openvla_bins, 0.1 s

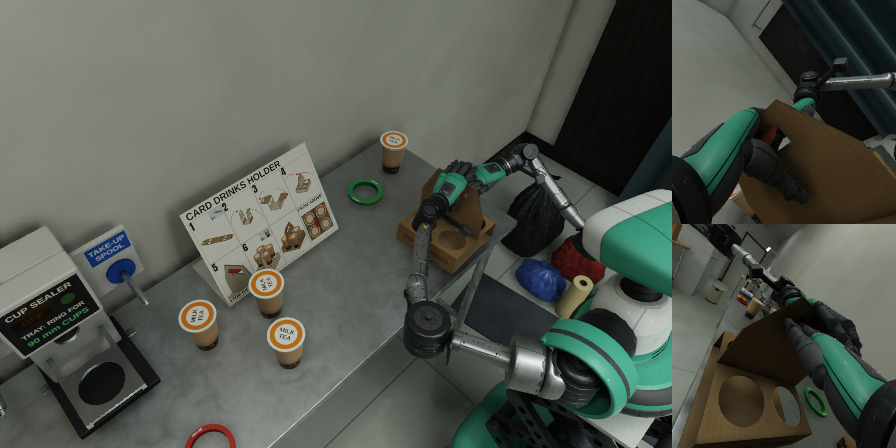R 382 -62 1479, -48 74 47, -76 -8 -65, 27, tips 56 104 74, 27 142 98, 5 149 106, -18 145 98, -40 123 85. L 359 -97 1449, 39 1 92, -43 89 17, 96, tips 14 17 121, 21 -117 119, 4 -116 124, -13 -115 118, -31 -111 98. Base. Camera 1233, 1 -65 -76

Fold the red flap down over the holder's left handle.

129 127 127 128 128 128 102 128 128 128 129 130 125 128 129 127 128 128 128 128 128 128 128 128 128 128 128 128 255 128 128 128 128 128 128 128 128 128 128 128 128 128 129 129 128 128 128
